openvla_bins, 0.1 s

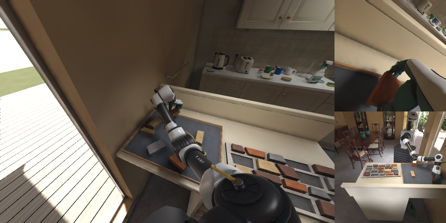R 49 -4 820, -2 79 61, 65 -45 61, 72, tips 15 3 125, 23 91 125, 6 90 125, -10 43 56, -22 42 51. Base. Head -38 36. Camera 1463, 2 -79 -61

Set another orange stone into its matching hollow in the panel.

128 128 128 128 128 128 153 128 128 128 128 128 128 128 128 128 128 128 128 128 128 128 127 128 127 128 128
